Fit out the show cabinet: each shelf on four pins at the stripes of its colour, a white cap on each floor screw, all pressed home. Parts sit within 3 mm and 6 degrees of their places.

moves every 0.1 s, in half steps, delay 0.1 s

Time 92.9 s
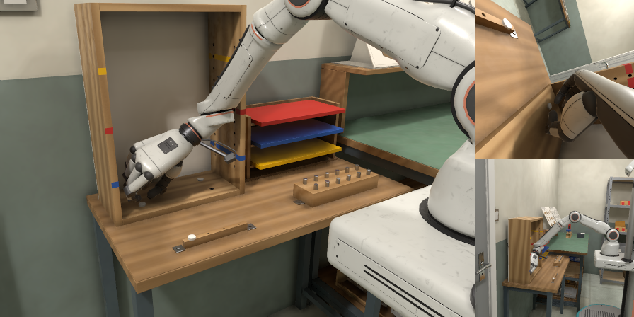C520 R438611481451585521441485421010t525544655i525589657m509562605r486557594l470556584e535491438

R509496508505496493500
R507496505503498497500
hold
hold
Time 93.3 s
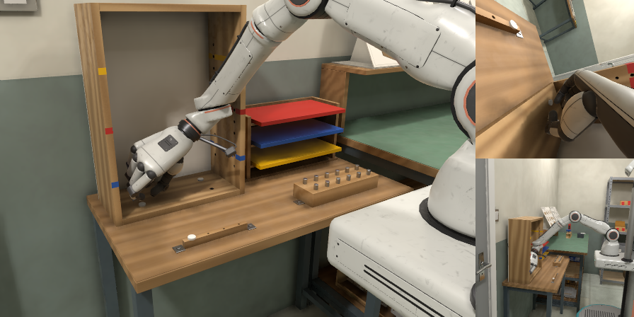C520 R440611483455586523443491418010t525544655i525589657m509562605r486557594l470556584e535490438

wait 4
R501502498
R501506498
R503508499
R503506499
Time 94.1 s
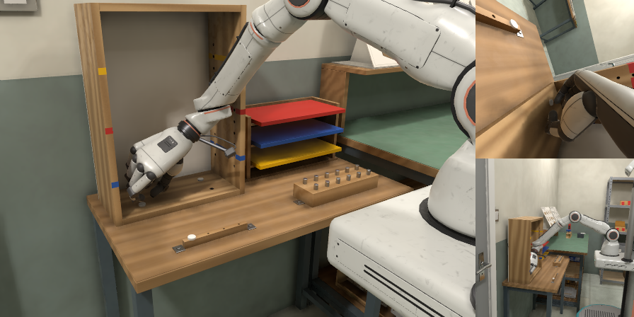C520 R440612483455586523443492418010t525544655i525589657m509562605r486557594l470556584e535491438

R503506499
R503510497
R504514495
R506518496
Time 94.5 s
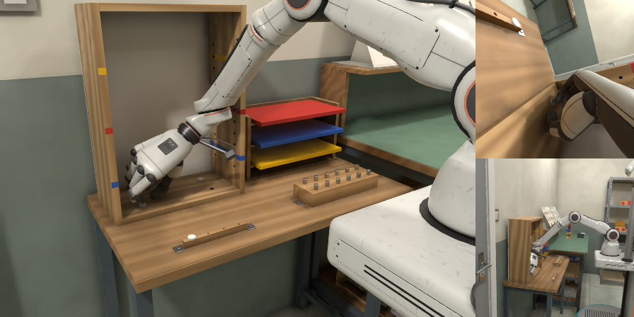C520 R440613483454586523443491418009t525544655i525589656m509562605r486557594l470556584e535492438

R507522494
R509526495i500500502
hold
R509524493i499500503
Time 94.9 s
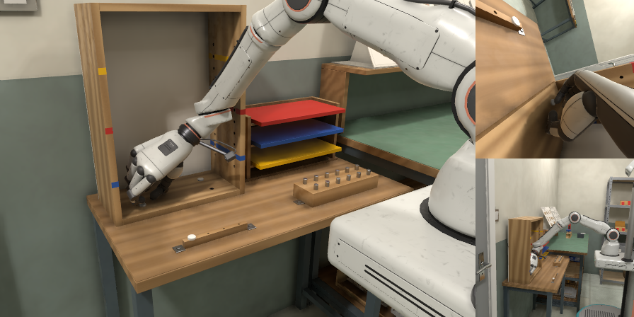C520 R440613483454586523443491419009t525544655i525588654m509562605r486557594l470556584e535492438

Ri499500504
hold
R507522494i499501504
R504512495i499501504
R501502498500500500500
R500500500i499502504
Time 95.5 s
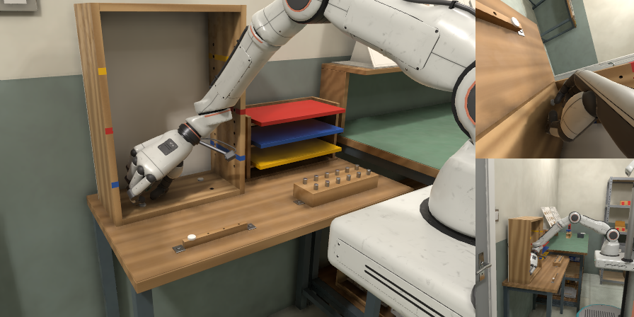C520 R440613483454586522443490419009t525545655i525588656m509562605r486557594l470556584e535492438

hold
hold
R501500498
R501494498
